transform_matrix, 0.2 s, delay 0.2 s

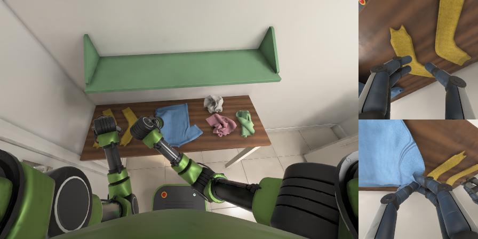R 467 160 939, 37 33 -87, -50 86 11, 0, tips 0 -7 146, 12 4 147, -12 3 147. L 469 376 912, 26 2 -97, 56 82 16, 26, tips 0 22 145, 12 -21 146, -12 -21 146. Base. Camera 101 2 1612, 52 0 -85, 0 -100 0
right matrix: -0.783 -0.503 0.367 0.467 -0.397 0.857 0.328 0.160 -0.479 0.111 -0.871 0.939; gripper: 0.000; thumb: 0.000 -0.007 0.146; index: 0.012 0.004 0.147; middle: -0.012 0.003 0.147
left matrix: -0.791 0.555 0.258 0.469 0.579 0.815 0.019 0.376 -0.200 0.164 -0.966 0.912; gripper: 0.026; thumb: 0.000 0.022 0.145; index: 0.012 -0.021 0.146; middle: -0.012 -0.021 0.146
base: 0.000 0.000 0.000

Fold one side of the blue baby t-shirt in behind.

right matrix: -0.778 -0.504 0.375 0.467 -0.393 0.856 0.335 0.160 -0.490 0.113 -0.864 0.941; gripper: 0.001; thumb: 0.000 0.018 0.132; index: 0.012 -0.016 0.136; middle: -0.012 -0.017 0.136
left matrix: -0.791 0.555 0.258 0.470 0.579 0.815 0.019 0.376 -0.200 0.165 -0.966 0.912; middle: -0.012 -0.022 0.146
